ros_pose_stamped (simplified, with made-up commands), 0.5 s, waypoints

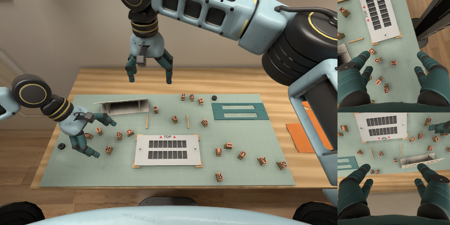R 475 55 1088, -2 0 -100, 7 100 0, 94, tips 19 -55 131, 19 56 132, -19 56 132, -19 -56 132. L 330 221 954, -12 -41 -90, -96 28 0, 94, tips 19 55 131, 19 -56 131, -19 -56 131, -19 56 131. Base. Head 0 57. Camera 123 2 1429, 54 0 -84, 0 -100 0
right_pose: {position: {x: 0.4748, y: 0.0547, z: 1.0880}, orientation: {x: -0.034, y: -0.999, z: 0.002, w: 0.011}}
right_gripper: {position: 0.0943}
right_thumb: {thumb_x: 0.0186, thumb_y: -0.0549, thumb_z: 0.1314}
right_index: {index_x: 0.0186, index_y: 0.0556, index_z: 0.1316}
right_middle: {middle_x: -0.0186, middle_y: 0.0556, middle_z: 0.1316}
right_ring: {ring_x: -0.0186, ring_y: -0.0556, ring_z: 0.1316}
left_pose: {position: {x: 0.3299, y: 0.2211, z: 0.9540}, orientation: {x: 0.585, y: -0.781, z: 0.130, w: 0.176}}
left_gripper: {position: 0.0944}
left_thumb: {thumb_x: 0.0186, thumb_y: 0.0548, thumb_z: 0.1313}
left_index: {index_x: 0.0186, index_y: -0.0557, index_z: 0.1314}
left_middle: {middle_x: -0.0186, middle_y: -0.0557, middle_z: 0.1314}
left_ring: {ring_x: -0.0186, ring_y: 0.0557, ring_z: 0.1314}
base: {forward: 0.0000, left: 0.0000, turn_left: 0.000}
head: {pan: 0.000, tilt: 1.001}

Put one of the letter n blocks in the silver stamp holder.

right_pose: {position: {x: 0.5066, y: 0.0287, z: 1.0324}, orientation: {x: -0.263, y: -0.963, z: -0.017, w: 0.062}}
right_gripper: {position: 0.0553}
right_thumb: {thumb_x: 0.0186, thumb_y: -0.0330, thumb_z: 0.1312}
right_index: {index_x: 0.0186, index_y: 0.0359, index_z: 0.1314}
right_middle: {middle_x: -0.0186, middle_y: 0.0359, middle_z: 0.1314}
right_ring: {ring_x: -0.0186, ring_y: -0.0359, ring_z: 0.1314}
left_pose: {position: {x: 0.3300, y: 0.2210, z: 0.9347}, orientation: {x: 0.585, y: -0.781, z: 0.130, w: 0.176}}
left_gripper: {position: 0.0564}
left_thumb: {thumb_x: 0.0186, thumb_y: 0.0339, thumb_z: 0.1314}
left_index: {index_x: 0.0186, index_y: -0.0358, index_z: 0.1315}
left_middle: {middle_x: -0.0186, middle_y: -0.0358, middle_z: 0.1315}
left_ring: {ring_x: -0.0186, ring_y: 0.0357, ring_z: 0.1315}
